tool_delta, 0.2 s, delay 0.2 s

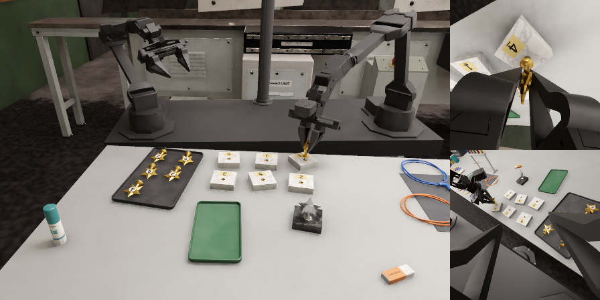R -140 271 957, 56 55 -61, -77 8 -63, 66. L 237 467 843, -21 94 -26, 78 0 -63, 10. Camera 526, 0 49 87, 100 0 0

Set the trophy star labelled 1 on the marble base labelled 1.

R500500500500500500500 L495498488500500500490
